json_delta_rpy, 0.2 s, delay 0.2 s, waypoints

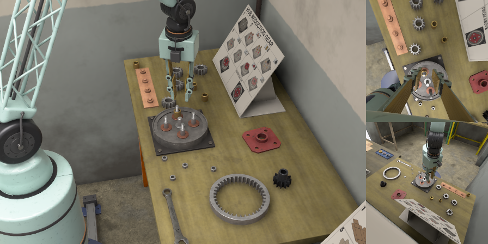R 271 -542 929, 0 -1 -100, -42 -91 1, 37. Camera -1043 -289 1938, 74 -15 -65, -21 -98 -1

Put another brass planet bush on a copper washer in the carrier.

{"arm": {"position": {"x": 68.9, "y": -73.1, "z": -1.1}, "rotation": {"roll": 0.4, "pitch": -0.2, "yaw": 0.0}}}
